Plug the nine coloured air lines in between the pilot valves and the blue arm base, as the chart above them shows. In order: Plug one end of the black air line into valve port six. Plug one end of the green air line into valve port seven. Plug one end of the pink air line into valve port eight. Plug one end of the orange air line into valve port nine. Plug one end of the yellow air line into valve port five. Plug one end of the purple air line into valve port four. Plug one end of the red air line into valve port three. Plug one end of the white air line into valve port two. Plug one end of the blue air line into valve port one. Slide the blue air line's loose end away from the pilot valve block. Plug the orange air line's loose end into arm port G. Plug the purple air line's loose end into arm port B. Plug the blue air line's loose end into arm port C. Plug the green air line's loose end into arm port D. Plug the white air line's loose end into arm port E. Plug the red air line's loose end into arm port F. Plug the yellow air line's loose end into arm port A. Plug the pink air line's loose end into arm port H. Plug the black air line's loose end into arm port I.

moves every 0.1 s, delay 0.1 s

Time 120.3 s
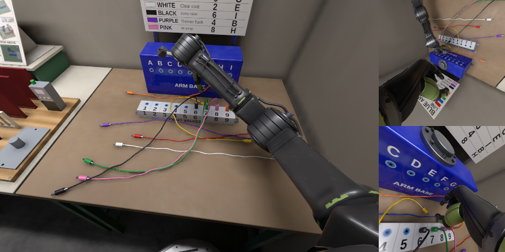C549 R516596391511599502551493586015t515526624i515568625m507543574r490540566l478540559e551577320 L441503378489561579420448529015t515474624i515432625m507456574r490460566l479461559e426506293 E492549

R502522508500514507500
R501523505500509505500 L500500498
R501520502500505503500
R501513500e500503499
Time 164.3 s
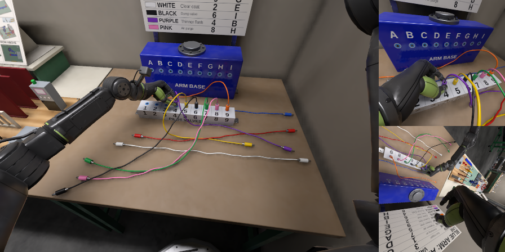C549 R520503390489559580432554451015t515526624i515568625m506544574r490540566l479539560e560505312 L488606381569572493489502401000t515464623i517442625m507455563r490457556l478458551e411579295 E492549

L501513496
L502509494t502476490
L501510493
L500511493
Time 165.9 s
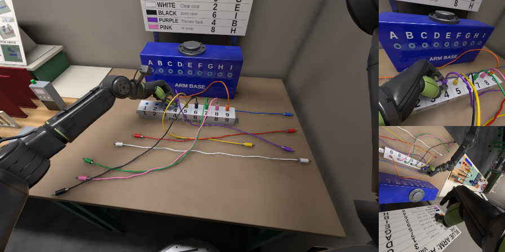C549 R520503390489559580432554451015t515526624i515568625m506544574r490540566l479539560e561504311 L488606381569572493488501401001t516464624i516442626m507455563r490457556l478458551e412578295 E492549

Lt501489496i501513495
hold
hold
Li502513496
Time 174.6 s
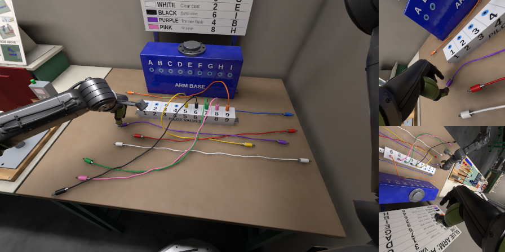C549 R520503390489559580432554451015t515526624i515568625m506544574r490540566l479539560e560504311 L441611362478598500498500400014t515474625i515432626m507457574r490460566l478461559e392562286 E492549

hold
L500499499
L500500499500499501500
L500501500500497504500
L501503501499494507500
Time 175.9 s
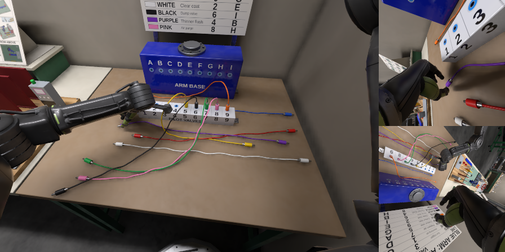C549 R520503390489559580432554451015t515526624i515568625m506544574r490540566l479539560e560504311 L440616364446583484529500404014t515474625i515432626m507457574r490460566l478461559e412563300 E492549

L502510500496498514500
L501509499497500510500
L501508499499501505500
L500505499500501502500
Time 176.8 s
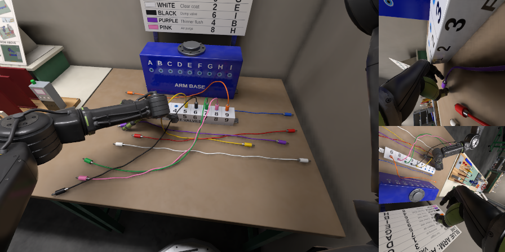C549 R520504390489559580431553451015t515526624i515568625m506544574r490540566l479539560e560505312 L440620365432571479530501405014t514474625i515433626m507457574r490460566l478461559e423565304 E492549

Lt502493500i501507500
L499502498499500500500t501494499i501509499
Lt501494499i501509499
Lt501495500i501509499
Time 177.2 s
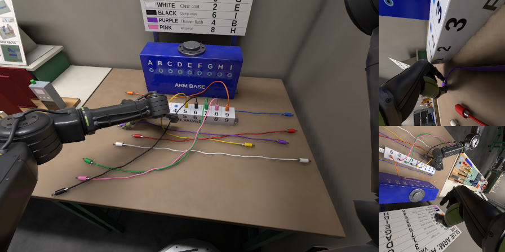C549 R520504390489559580432554451015t515526624i515568625m506544574r490540566l479539560e560505311 L440620365432570479531501405004t514466624i515438626m507457574r490460566l478461559e423565304 E492549

Lt500499500i501509499
Lt501492497i502514495r500500499
Lt502481492i504523490m500500497r500500497l501500497
Lt504473487i506530485
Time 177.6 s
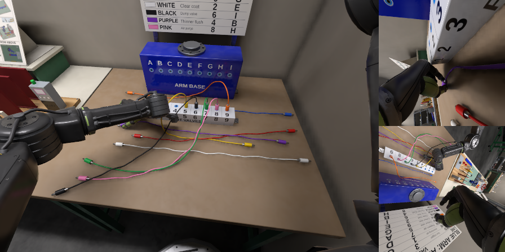C549 R520504390489559580432554451015t515526624i515568625m506544574r490540566l479539560e560505311 L440620365432570479531501405001t514465624i516441626m507457574r490460566l478461559e423565304 E492549

Lt504473488i506528486m500500497r500500497
Li506529486m500500497r500500497l501500497
Lm500500497
Lm500500497r500500497
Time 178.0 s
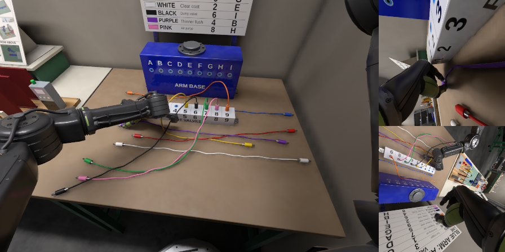C549 R520503390489559580431554451015t515526624i515568625m506544574r490540566l479539560e560505311 L440620365432570479531501405000t515463623i516441626m507457569r490460562l479461555e423565304 E492549

Lm500500497r500500497l500500498
L500500497
L500495497m500500497r500499498l500499498
L501486498500500499500
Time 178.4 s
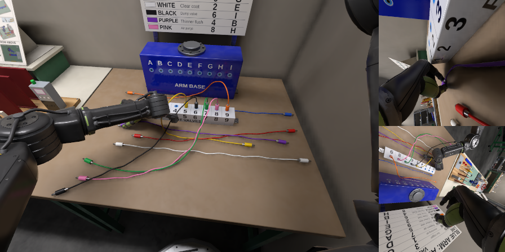C549 R520504390489559580431553451015t515526624i515568625m506544574r490540566l479539560e560505311 L440620364432570479531500405000t515464624i516442626m507457566r491460559l479461553e423565304 E492549

L501475499500500498500t503477491i505526489m500499497r500499498
L503470500500501495500t502485495i503518493r499499498l500499499
L506469501501502490500t502489497i503514495
L509472502501503485500m500499499r499499499
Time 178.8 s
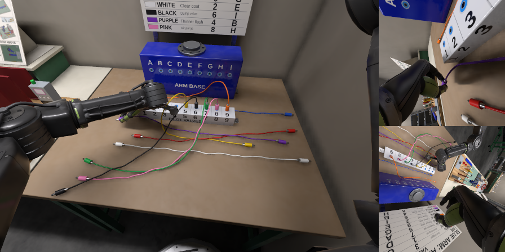C549 R520503390489559580432554451015t515526624i515568625m506544574r490540566l479539560e560504311 L441610364436574480529499404001t515464624i516442626m507456563r490459557l479459551e420561304 E492549

L511475504502504483500t502487496i502514495r500498499l500499499
L514481505502504482500e489493496
L518487505502504481500e492496497
L520491506502504481500e494501497
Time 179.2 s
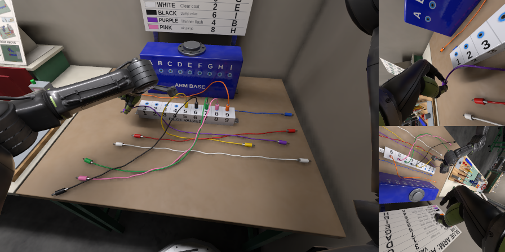C549 R520503390489559580432554451015t515526624i515568625m506544574r490540566l479539560e561504311 L448602367455588485523495403002t515465624i516442626m507455562r490457556l478458550e415557302 E492549

L520494506502504481500e493504496
L520495507502504481500
L520495506502504481500
L520495506502504480500
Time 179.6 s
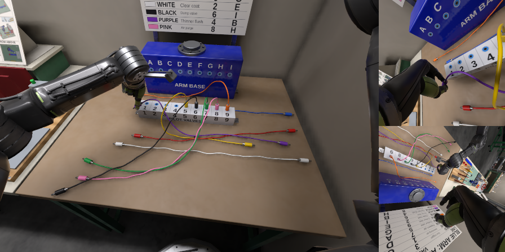C549 R520503390489559580431553451015t515526624i515568625m506544574r490540566l479539560e560504311 L458599370481598489515492402002t515465624i516442626m507455562r490457556l478458550e412557301 E492549

L520496506502504480500
L520496507502504481500t502485495i503514495
L520496507502505481500t502486495i502513495
L520496507502505481500
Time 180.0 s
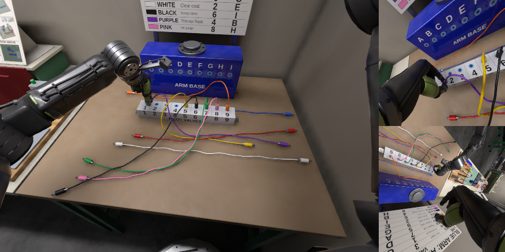C549 R520503390489559580432554451015t515526624i515568625m506544574r490540566l479539560e560504311 L467598374509599492507491401002t515465624i516442626m507455562r490457556l478458550e411562299 E492549

L520496507502504481500t502485495i502515495
L521497507502504481500t502483494i503518494
L520497506502504481500t501487496i502514496
L519496506503504481500t502486495i503515494
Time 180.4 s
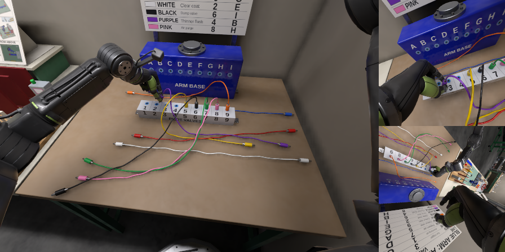C549 R520503390489559580432554451015t515526624i515568625m506544574r490540566l479539560e560504311 L477597377536593493498493400001t515465624i516442626m507455562r490457556l478458550e411567298 E492549

L518496506503504481500t502487496i503514495e503514497
L516498505502504481500t502486495i502515494e504514497
L513499504501504482500t502483494i502518493
L509503502501503485500t503480493i503520492
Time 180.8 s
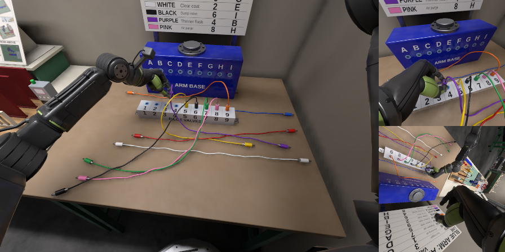C549 R520503390489559580432554451015t515526624i515568625m506544574r490540566l479539560e560504311 L485595380559580493491498400002t515465624i516442626m507455562r490457556l478458550e412574297 E492549

L506509501502502490500t502487496i502513496
L503512500501501494500
L501510499i502514495
L500507499
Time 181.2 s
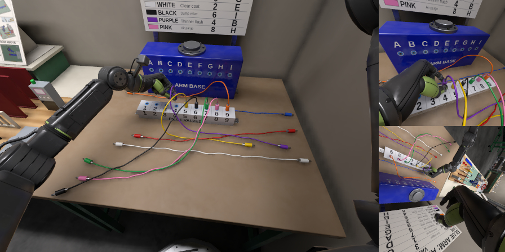C549 R520503390489559580432554451015t515526624i515568625m506544574r490540566l479539560e561504311 L488599381569571492488500401002t515464624i516441626m507455562r490457556l478458550e414580295 E492549

hold
hold
hold
hold
L501503498
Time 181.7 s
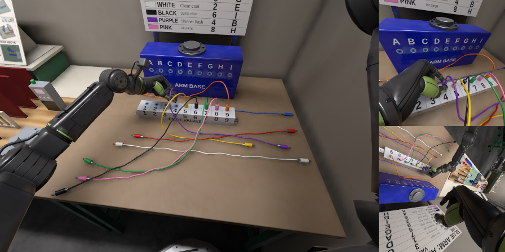C549 R520503390489559580432554451015t515526624i515568625m506544574r490540566l479539560e560504311 L488601381569571492488500401002t515465624i516442626m507455562r490457556l478458550e414581295 E492549

L502506498
L502507498
L500506499
L500505499
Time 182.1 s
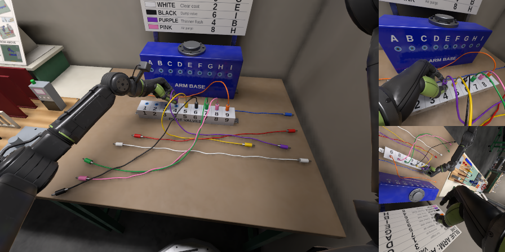C549 R520503390489559580432554451015t515526624i515568625m506544574r490540566l479539560e560504311 L488603381569572492488500401002t515465624i516442626m507455562r490457556l478458550e415582294 E492549

L500503499
L500504498
L500505498
L500504498t502485495
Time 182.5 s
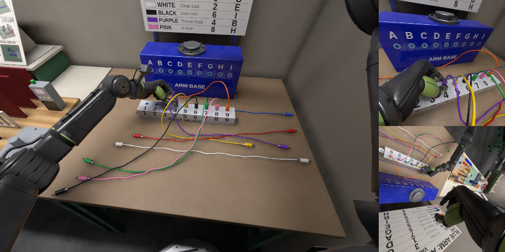C549 R520503390489559580432554451015t515526624i515568625m506544574r490540566l479539560e560504311 L488605381570571492488501401002t515465624i516442626m507455562r490457556l478458550e415583294 E492549

Lt502482493i503517493
Lt502479492i504520492
Lt502477491i504523491
Lt502475489i504526488
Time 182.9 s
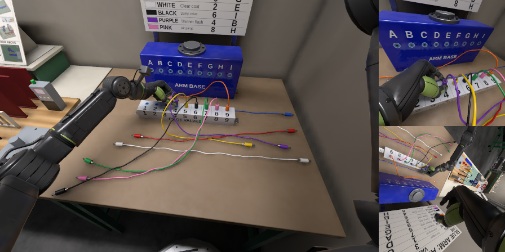C549 R520503390489559580432554451015t515526624i515568625m506544574r490540566l479539560e560504311 L488606381570571492488501401001t516464624i518442626m507455562r490457556l478458550e415584294 E492549

Lt502473488i502528486
hold
hold
hold
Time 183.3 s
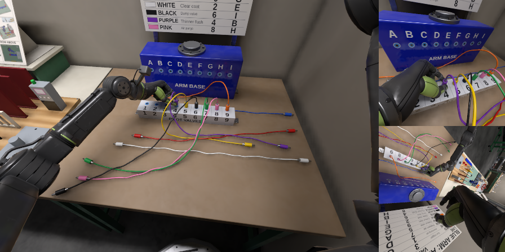C549 R520503390489559580432554451015t515526624i515568625m506544574r490540566l479539560e560504311 L488606381570571492488501401001t515464624i516442626m507455562r490457556l478458550e415584294 E492549

L500508497
L499515497
L499517496
L500518495
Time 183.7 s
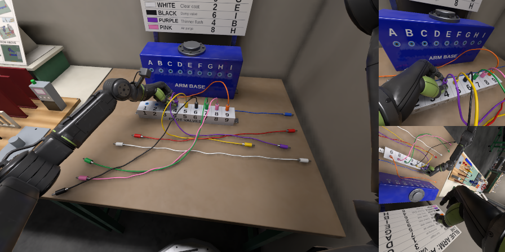C549 R520503390489559580432554451015t515526624i515568625m506544574r490540566l479539560e560505312 L488607381570571493488502401000t516463624i517442626m507455562r490457556l478458550e415585294 E492549

L501516495
L502515494t502475489i505530486
L501516494
L500517493
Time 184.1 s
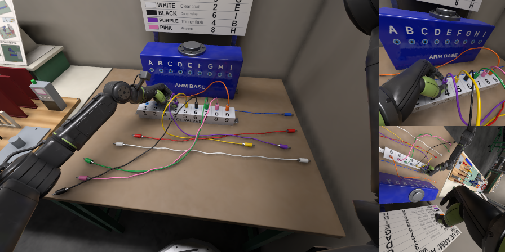C549 R520503390489559580432554451015t515526624i515568625m506544574r490540566l479539560e560505312 L488608381571570494489503401000t517462623i516441626m507455562r490457556l478458550e415586293 E492549

L499518494
L499519495
L500519496
L501519496
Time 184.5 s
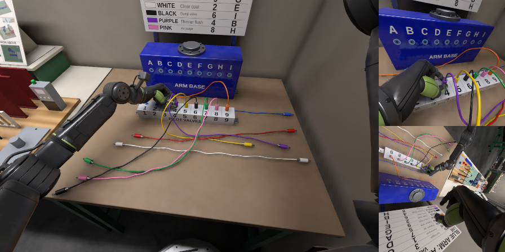C549 R520503390489559580431554451015t515526624i515568625m506544574r490540566l479539560e560505312 L488608381571570494489504401000t517462623i516441626m507455562r490457556l478458550e415586293 E492549

L501519495497500503500
L501519494
hold
L500517496
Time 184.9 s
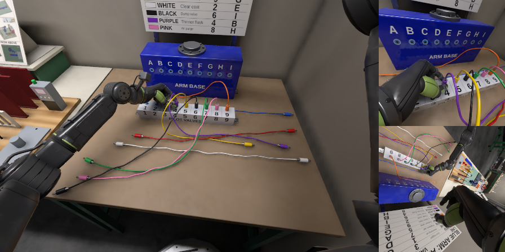C549 R520504391489559580432554451015t515526624i515568625m506544574r490540566l479539560e560505312 L488608381571570495489504401000t517462623i516441626m507455562r490457556l478458550e415586293 E492549

L500507499
L501497501
L501495501
L500496500
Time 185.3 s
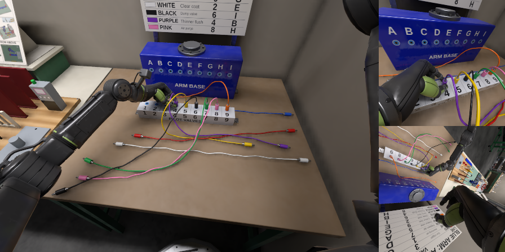C549 R520504390489559580432553451015t515526624i515568625m506544574r490540566l479539560e560505312 L488608381569572492488501401001t515464624i516442626m507455562r490457556l478458550e415585294 E492549

Li505528486
hold
hold
L500500499t504473488
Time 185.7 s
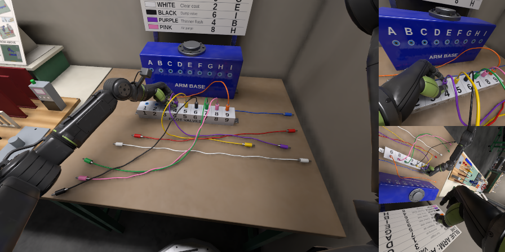C549 R520503390489559580432554451015t515526624i515568625m506544574r490540566l479539560e560504311 L488608381569572492488500401001t515464624i517442626m507455562r490457556l478458550e415585293 E492549

L500502499t503479492i503522491
L500502499t501493498i501507498
Lt500501500i501499500
Lt500503500i501497500
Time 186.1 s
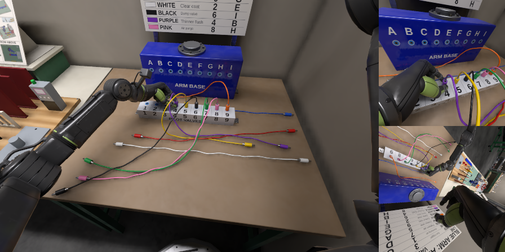C549 R520503390489559580432554451015t515526624i515568625m506544574r490540566l479539560e560504311 L488608381569572493488501401002t516465624i516441626m507455562r490457556l478458550e415585294 E492549

Lt499505500i500495500
Lt499509500i499490499m500501505r500502504l501502502
Lt498510500i498493499m500502507r500501503l501502505
Lt498510500i498495499m499501508r500502507
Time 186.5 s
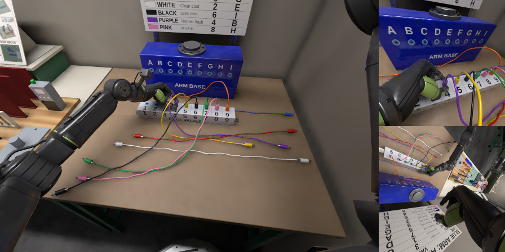C549 R520504390489559580432554451015t515526624i515568625m506544574r490540566l479539560e560504311 L488608381569572492488501401010t516470624i516434626m507456565r490459557l479459552e416585293 E492549

L500500498t498508500i499499500m499500506r500501504l500501506
L497496498t498506500i500501500m500500502
L493490499t497505501m500500502r500500502l500500504
L487480500t498500501m500500502r500500502
